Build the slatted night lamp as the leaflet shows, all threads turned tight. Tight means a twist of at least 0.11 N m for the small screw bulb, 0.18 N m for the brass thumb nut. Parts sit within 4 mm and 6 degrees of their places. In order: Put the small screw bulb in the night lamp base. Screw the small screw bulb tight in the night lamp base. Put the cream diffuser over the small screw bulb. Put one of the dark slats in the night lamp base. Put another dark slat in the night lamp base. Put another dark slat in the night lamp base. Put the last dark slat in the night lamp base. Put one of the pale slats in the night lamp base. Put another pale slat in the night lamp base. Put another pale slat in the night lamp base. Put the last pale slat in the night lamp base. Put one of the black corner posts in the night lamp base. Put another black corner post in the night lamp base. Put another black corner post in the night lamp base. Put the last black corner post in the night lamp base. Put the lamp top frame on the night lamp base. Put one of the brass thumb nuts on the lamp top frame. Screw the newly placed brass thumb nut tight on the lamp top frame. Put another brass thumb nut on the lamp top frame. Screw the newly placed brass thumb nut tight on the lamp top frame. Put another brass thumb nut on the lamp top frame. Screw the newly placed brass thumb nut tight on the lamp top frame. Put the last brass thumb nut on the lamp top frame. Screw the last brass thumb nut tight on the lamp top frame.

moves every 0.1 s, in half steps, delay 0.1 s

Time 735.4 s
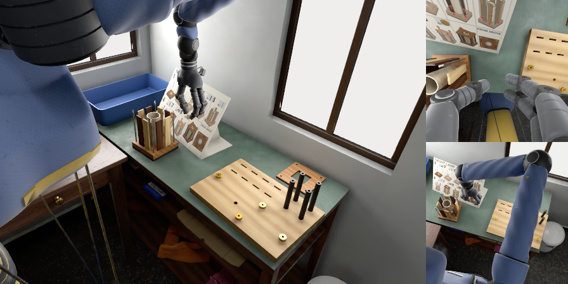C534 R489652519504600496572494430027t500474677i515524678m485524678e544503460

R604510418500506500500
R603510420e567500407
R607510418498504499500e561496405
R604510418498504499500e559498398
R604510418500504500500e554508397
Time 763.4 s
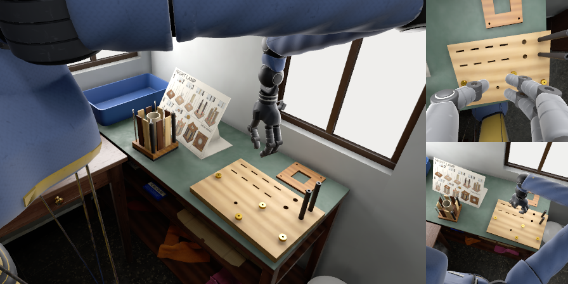C534 R554658471503600496548495412029t500474677i515525678m485525678e583519386

R595510413500536500500
R595510413498536499500
R589518421498536499500e500516421
R578528430500534500500e498518435
R552534455500520500500e500530457
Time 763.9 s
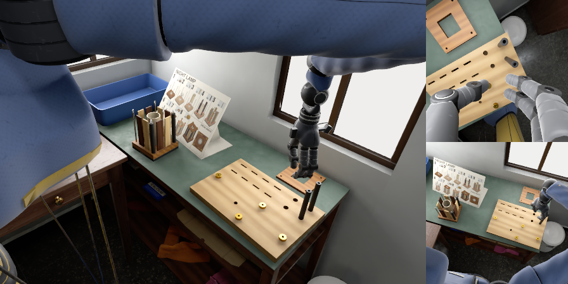C534 R581662448500600495515495401029t500474677i515525678m485525678e585522358

R525534477500506497500
R507522492e500528497
hold
hold
hold
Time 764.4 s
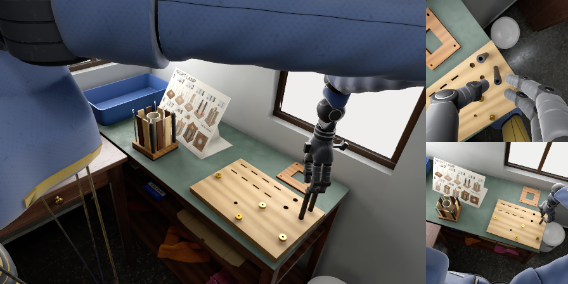C534 R589669441500600495507495400029t500474677i515525678m485525678e585528352

R497514500
R497532503
R497536503
R497530500
R497516500
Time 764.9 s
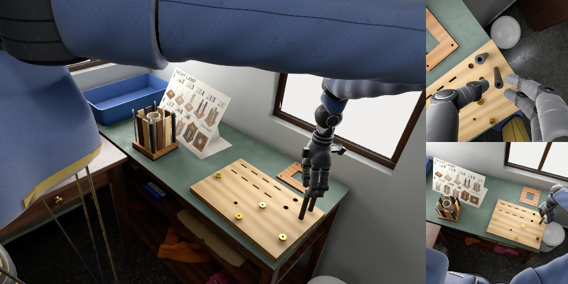C534 R589676442500600495507495400029t500474677i515525678m485525678e585531355

hold
hold
hold
hold
Rt500506500i500495500m500496500
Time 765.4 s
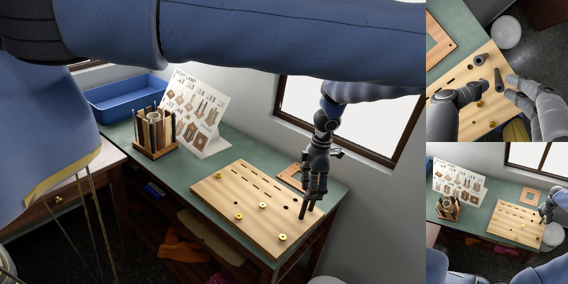C534 R589677442501600495507495400029t500474677i515525678m485525678e585532355

hold
Rt500506500i500495500m500496500
Rt500506500i500495500m500496500
Rt500506500i500495500m500496500
Rt500506500i500495500m500496500
